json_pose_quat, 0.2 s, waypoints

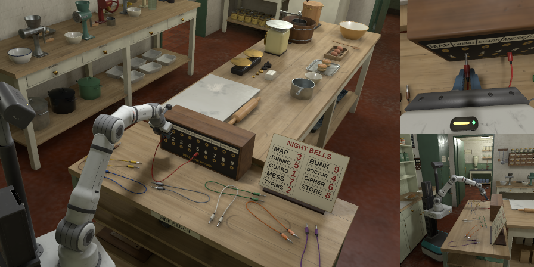R 691 354 152, 46 18 -87, 35 -94 -1, 12. Base. Camera -282 -1109 1297, 53 65 -54, 80 -60 6
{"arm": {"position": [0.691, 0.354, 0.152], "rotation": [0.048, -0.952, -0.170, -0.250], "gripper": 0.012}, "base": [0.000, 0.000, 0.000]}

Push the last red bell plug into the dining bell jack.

{"arm": {"position": [0.699, 0.357, 0.152], "gripper": 0.000}}
